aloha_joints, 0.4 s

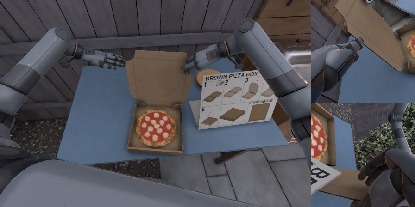R joints 53 38 -35 78 111 -79 -113, 626 -43 1073, 36 53 -77, -73 67 13, 40, tips 17 18 124, 26 75 124, 6 75 125, -13 40 67. L joints 20 62 -10 88 102 -71 -56, 575 360 1018, 8 -16 -98, -46 87 -17, 27, tips 58 -103 74, 33 -141 99, 6 -153 101, -22 -144 97. Torso joints 761. Base. Head 12 56. Camera 119 14 1504, 55 11 -83, 20 -98 0
[0.345, 1.084, -0.172, 1.541, 1.784, -1.243, -0.979, 0.28, 0.058, -0.103, 0.074, 0.033, -0.141, 0.099, 0.006, -0.153, 0.101, -0.022, -0.144, 0.097, 0.920, 0.668, -0.609, 1.358, 1.941, -1.374, -1.973, 0.42, 0.017, 0.018, 0.124, 0.026, 0.075, 0.124, 0.006, 0.075, 0.125, -0.013, 0.040, 0.067, 0.761, 0.000, 0.000, 0.000, 0.202, 0.980]

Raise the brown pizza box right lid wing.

[0.345, 1.085, -0.173, 1.542, 1.783, -1.242, -0.978, 0.27, 0.058, -0.104, 0.074, 0.033, -0.143, 0.096, 0.006, -0.154, 0.102, -0.022, -0.144, 0.097, 0.919, 0.666, -0.609, 1.358, 1.942, -1.374, -1.976, 0.42, 0.017, 0.019, 0.124, 0.026, 0.075, 0.124, 0.006, 0.075, 0.124, -0.013, 0.040, 0.067, 0.761, 0.000, 0.000, 0.000, 0.202, 0.980]
